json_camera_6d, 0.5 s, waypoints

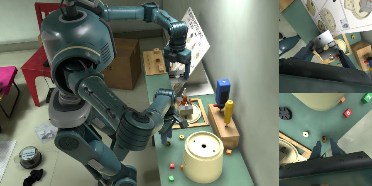R 107 178 1181, 7 78 63, -54 56 -63, 30. L 166 -90 1320, 7 77 63, 77 36 -52, 90. Base. Camera 1734, -7 -77 -63
{"right": {"position": [0.107, 0.178, 1.181], "rotation": [0.839, 0.292, -0.460, -0.540, 0.559, -0.630], "gripper": 0.030}, "left": {"position": [0.166, -0.090, 1.320], "rotation": [0.631, -0.527, 0.569, 0.773, 0.357, -0.525], "gripper": 0.090}, "base": [0.000, 0.000, 0.000]}

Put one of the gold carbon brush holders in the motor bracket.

{"right": {"position": [0.107, 0.178, 1.181], "rotation": [0.839, 0.292, -0.459, -0.540, 0.559, -0.629], "gripper": 0.030}, "left": {"position": [0.203, -0.068, 1.251], "rotation": [0.631, -0.528, 0.568, 0.772, 0.354, -0.528], "gripper": 0.080}, "base": [0.000, 0.000, 0.000]}
